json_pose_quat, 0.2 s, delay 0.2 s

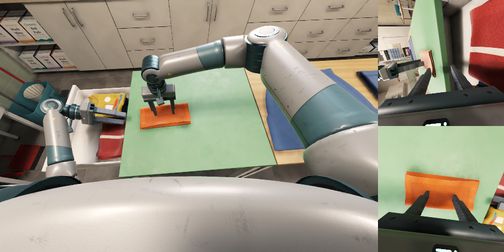R 502 121 859, 0 0 -100, -10 99 0, 75. L 477 333 834, 10 -87 -48, -5 48 -88, 64. Base. Head 0 63. Camera 119 2 1467, 45 0 -89, 0 -100 0
{"right": {"position": [0.502, 0.121, 0.859], "rotation": [0.002, 0.051, -0.999, -0.001], "gripper": 0.075}, "left": {"position": [0.477, 0.333, 0.834], "rotation": [0.029, -0.047, 0.859, -0.509], "gripper": 0.064}, "base": [0.000, 0.000, 0.000], "head": [-0.001, 1.101]}

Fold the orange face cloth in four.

{"right": {"position": [0.500, 0.123, 0.858], "rotation": [0.001, 0.052, -0.999, -0.002]}, "left": {"position": [0.477, 0.333, 0.833], "rotation": [0.026, -0.047, 0.859, -0.509]}}
